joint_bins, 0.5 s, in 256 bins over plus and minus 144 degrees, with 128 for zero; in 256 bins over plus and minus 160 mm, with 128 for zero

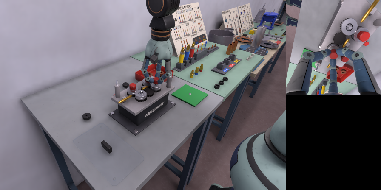R joints -6 13 117 -1 43 6, 405 41 138, 0 0 -100, 100 -1 0, 18, tips 0 -16 145, 15 9 146, -15 8 145. Torso joints 292. Base. Camera 68 484 467, 54 -60 -59, -73 -68 3

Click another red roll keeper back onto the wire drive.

128 128 128 128 127 128 6 128 128 128 127 129 128 128 128 128 128 128 128 128
